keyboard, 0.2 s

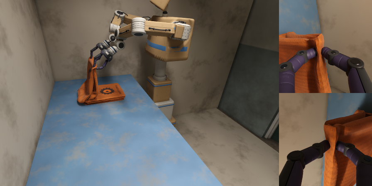R -382 356 1246, -73 63 -26, 58 77 25, 2, tips 0 1 144, 0 20 145. L -305 357 1045, -72 56 -42, -58 -81 -10, 2, tips 0 0 144, 0 -19 145. Base. Camera 662, 2 47 88, 100 -4 0

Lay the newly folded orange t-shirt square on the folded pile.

R> d15 f15 w6 l2 x2 L> d16 f15 w6 i1 l1 x2
